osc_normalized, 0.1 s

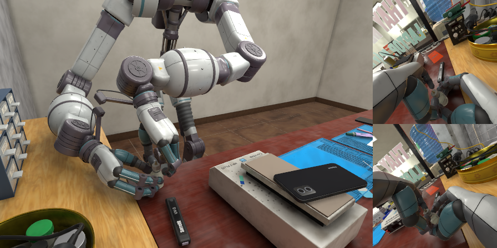R 625 -357 25, 30 86 -41, 94 -34 0, 26, tips 22 33 153, 33 79 154, 9 80 154. L 630 -339 46, 5 2 -100, -96 -27 -6, 15, tips 24 -34 133, 26 -83 136, 9 -54 93. Camera 1063 -510 365, -81 45 -38, 48 88 2

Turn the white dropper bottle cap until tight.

[0.000, 0.000, 0.000, 0.000, 0.000, 0.000, 0.82, 0.000, 0.000, 0.000, 0.000, 0.000, 0.000, 0.000, 0.000, 0.000, -0.004, -0.006, 0.007, 0.000, 0.000, 0.000, 0.77, 0.000, -0.012, 0.000, 0.003, 0.012, 0.000, 0.000, 0.000, 0.000]
